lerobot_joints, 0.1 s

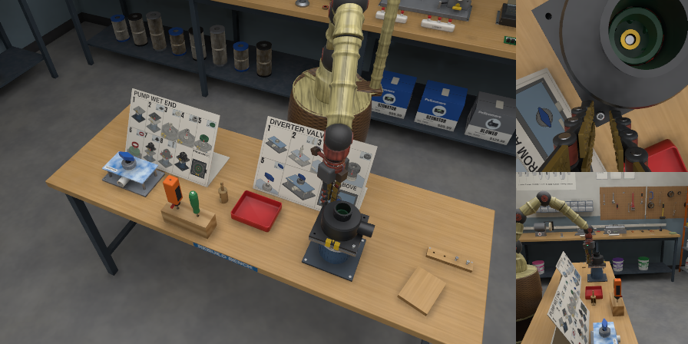R joints 6 16 30 86 0 47 -49, 620 -63 188, 0 0 -100, 68 -74 0, 17. Torso joints 248. Base. Camera 1516 -243 1259, -69 -4 -72, -4 100 -2
{"j1.pos": 6.1, "j2.pos": 16.2, "j3.pos": 30.5, "j4.pos": 85.8, "j5.pos": 0.0, "j6.pos": 47.1, "j7.pos": -48.7, "grip.pos": 13, "t1.pos": 247.9, "forward.pos": 0.0, "left.pos": 0.0, "turn_left.pos": 0.0}

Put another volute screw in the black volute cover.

{"j1.pos": 6.0, "j2.pos": 14.0, "j3.pos": 28.4, "j4.pos": 85.6, "j5.pos": 0.0, "j6.pos": 51.5, "j7.pos": -48.6, "grip.pos": 13, "t1.pos": 248.0, "forward.pos": 0.0, "left.pos": 0.0, "turn_left.pos": 0.0}
